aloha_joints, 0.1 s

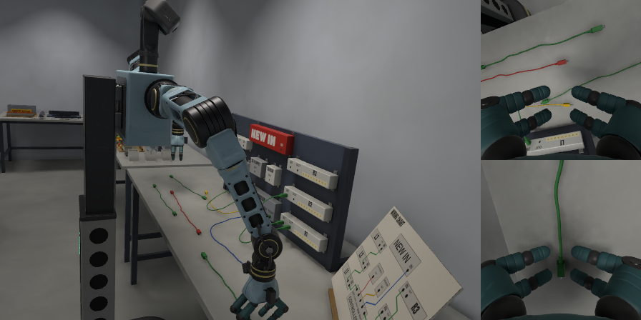R joints -3 91 -61 81 108 -28 -21, 216 -599 12, 0 -2 -100, 100 1 0, 24, tips 19 -20 109, 19 20 109, -19 20 109, -19 -20 109. L joints -6 120 -38 130 89 -36 -75, 284 406 173, 2 -1 -100, 29 96 -1, 24, tips 19 20 109, 19 -20 109, -19 -20 109, -19 20 109. Torso joints 806. Base. Camera -184 -1214 589, 44 87 -22, 90 -43 9
[-0.103, 2.100, -0.668, 2.273, 1.547, -0.629, -1.312, 0.22, 0.019, 0.020, 0.109, 0.019, -0.020, 0.109, -0.019, -0.020, 0.109, -0.019, 0.020, 0.109, -0.048, 1.595, -1.060, 1.409, 1.889, -0.488, -0.368, 0.22, 0.019, -0.020, 0.109, 0.019, 0.020, 0.109, -0.019, 0.020, 0.109, -0.019, -0.020, 0.109, 0.806, 0.000, 0.000, 0.000]

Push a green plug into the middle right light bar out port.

[-0.104, 2.100, -0.668, 2.273, 1.547, -0.629, -1.312, 0.22, 0.019, 0.020, 0.109, 0.019, -0.021, 0.109, -0.019, -0.021, 0.109, -0.019, 0.021, 0.109, -0.044, 1.533, -1.053, 1.353, 1.849, -0.489, -0.361, 0.22, 0.019, -0.020, 0.109, 0.019, 0.021, 0.109, -0.019, 0.020, 0.109, -0.019, -0.020, 0.109, 0.806, 0.000, 0.000, 0.000]
